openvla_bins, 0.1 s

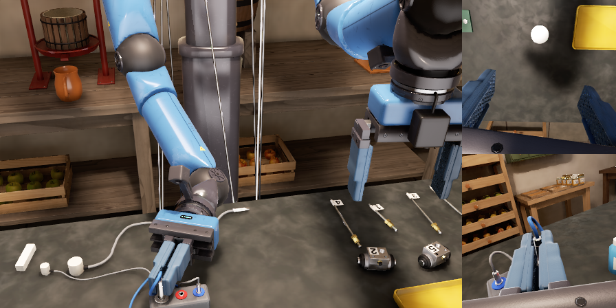R -93 171 636, -23 50 -84, -97 -12 20, 9. L 202 38 568, -1 86 51, 100 -2 5, 94. Camera 633, 1 -86 -51

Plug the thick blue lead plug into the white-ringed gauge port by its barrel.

128 129 129 128 128 128 0 128 128 128 128 128 128 255
